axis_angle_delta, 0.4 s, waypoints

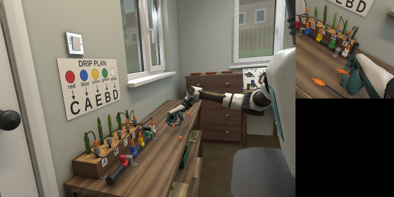R 533 -477 46, 3 31 -95, 96 24 11, 1, tips 18 35 106, 18 57 109, 7 45 63, -10 43 56, -22 42 51. Base. Camera 176 447 409, 48 -86 -18, -88 -47 -8

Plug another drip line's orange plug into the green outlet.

position: 2.8 3.4 3.5; rotation: -0.69 -0.57 0.45 25.9; gripper: 0.0; thumb: 0.3 2.6 -1.9; index: 0.6 -2.6 -2.1; middle: 0.0 0.0 0.0; ring: 0.0 0.0 0.0; little: 0.1 -0.1 0.0
base: 0.0 0.0 0.0
